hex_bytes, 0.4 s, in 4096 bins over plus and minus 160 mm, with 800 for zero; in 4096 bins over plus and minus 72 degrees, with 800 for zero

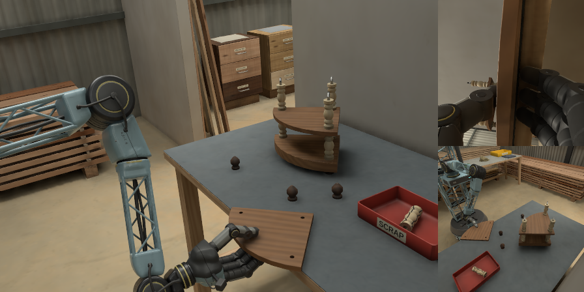R 16 680 967, 89 -12 45, 11 99 6, 19, tips 0 -22 176, 30 19 178, 0 21 178, -30 19 178. Base. Camera 684, -4 39 92, 99 10 0

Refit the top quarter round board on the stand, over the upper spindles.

800800800800800800EEF8007ED8028007C88008007A68008007EC7FE800800800
